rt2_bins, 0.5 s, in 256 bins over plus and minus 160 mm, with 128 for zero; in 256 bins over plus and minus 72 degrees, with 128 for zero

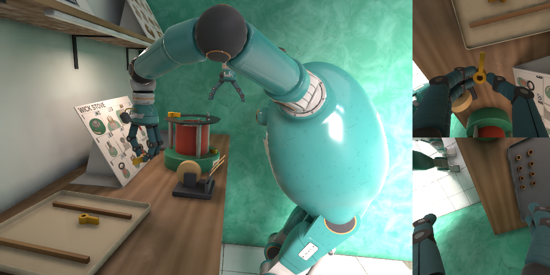R 401 -294 257, -1 0 -100, 100 -7 -1, 126, tips 0 -86 139, 12 85 140, -12 84 140. L 445 378 151, 1 0 -100, 99 -15 1, 15, tips 0 16 144, 12 -16 146, -12 -16 146. Base. Camera 32 993 386, 33 -91 -24, -94 -35 4

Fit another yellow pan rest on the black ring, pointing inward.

0 128 128 128 128 128 128 0 128 128 128 128 128 128 128 128 128 122 103 138 128 128 102 254 128 128 128 128 128 128 128 128 128 128 128 128
